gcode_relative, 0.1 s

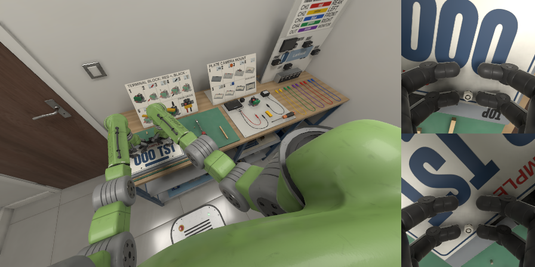R 572 3 55, -6 6 -100, 68 74 0, 17, tips 19 -17 131, 18 16 131, -18 17 131, -18 -17 131. L 567 165 55, -8 -2 -100, -22 98 0, 17, tips 18 17 130, 18 -16 130, -18 -17 130, -18 17 130. Base. Camera 101 -27 767, 52 -22 -82, -39 -92 0

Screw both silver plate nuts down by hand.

T1 G91 G1 X-1.5 Y-4.0 Z0.2 A0.1 B0.0 C12.4 S16.9
T2 G91 G1 X2.4 Y-3.4 Z0.5 A-0.3 B0.2 C11.9 S16.7
